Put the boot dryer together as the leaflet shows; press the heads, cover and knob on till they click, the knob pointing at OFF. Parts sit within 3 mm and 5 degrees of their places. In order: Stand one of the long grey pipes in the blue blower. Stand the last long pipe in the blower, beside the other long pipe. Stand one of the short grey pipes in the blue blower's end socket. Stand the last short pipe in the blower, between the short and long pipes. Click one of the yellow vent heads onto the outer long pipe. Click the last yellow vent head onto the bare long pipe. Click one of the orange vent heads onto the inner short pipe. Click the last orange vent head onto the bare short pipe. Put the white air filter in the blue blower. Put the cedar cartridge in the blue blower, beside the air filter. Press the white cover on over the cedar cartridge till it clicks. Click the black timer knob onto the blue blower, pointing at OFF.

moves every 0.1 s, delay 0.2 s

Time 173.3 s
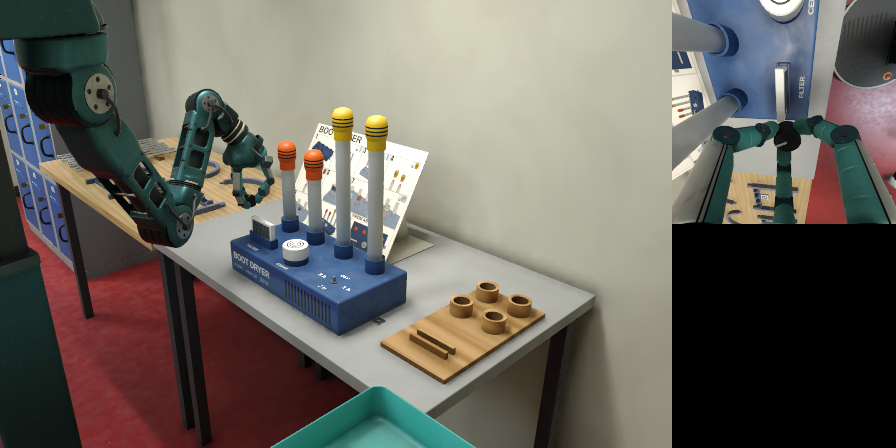C523 R455622570505599510401507485023t500485651i519511651m481511651e417618523

R544506454496511500500
R544510455495511501500
R544512455496511501500
R543515456497510501500
R541517457497509501500
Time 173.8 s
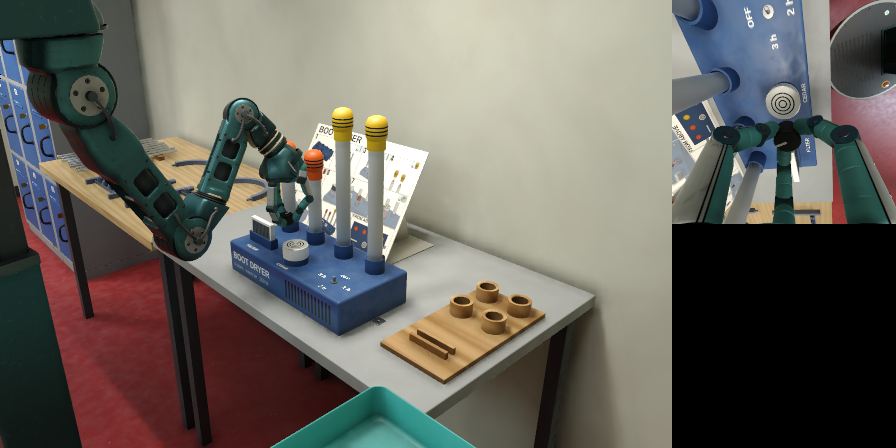C523 R478625545505600503400505504023t500485651i519511651m481511651e428619513

R537519461498507502500
R531519468499505502500
R521519479500502501500
R512517488501499501500t500529481i461479469m539478468
R505511495i461479469m539478468
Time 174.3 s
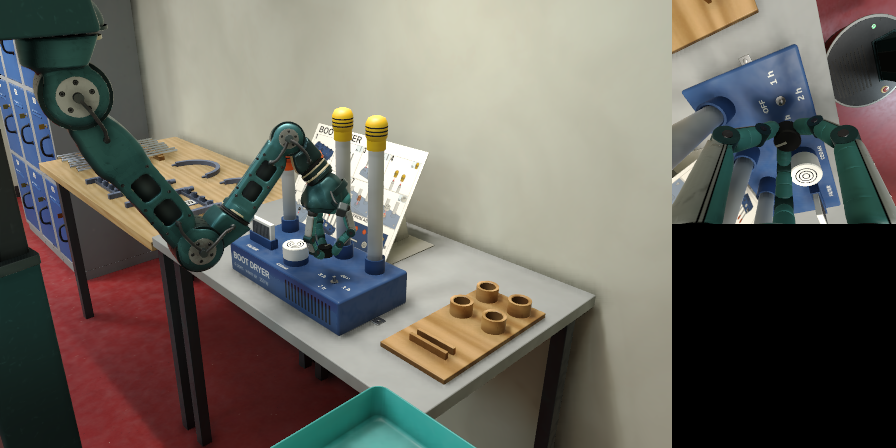C523 R498635524501600500401501517023t500485651i519511651m481511651e434619504

Ri461479469m539478468
Ri461479469m539478468
Ri461480469m539478468
Ri461480469m539478468
Ri461480469m539478468
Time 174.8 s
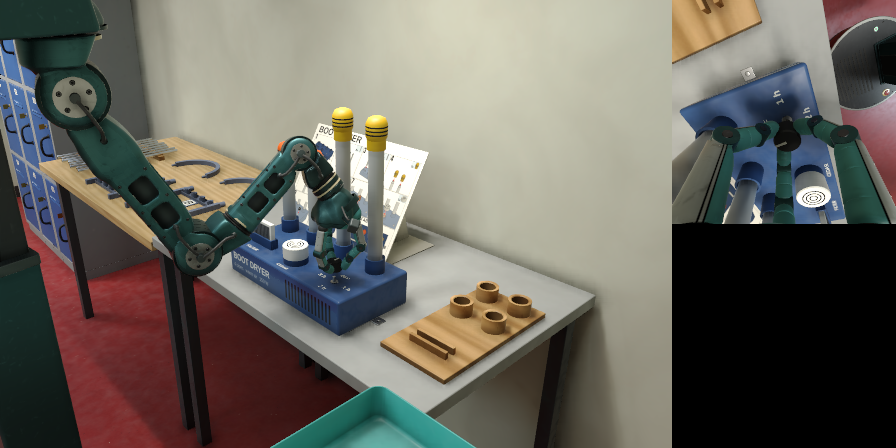C523 R500639523500600501401500516023t500485651i518511651m481511651e433619502

R500500500500501500500i461480469m539478468
R500503499500504500500i461480469m539478468
R500506499500507501500i461480469m539478468
R499507500500506501500i461480469m539478468
R500507500i461480469m539478468
R500508500i461480469m539478468
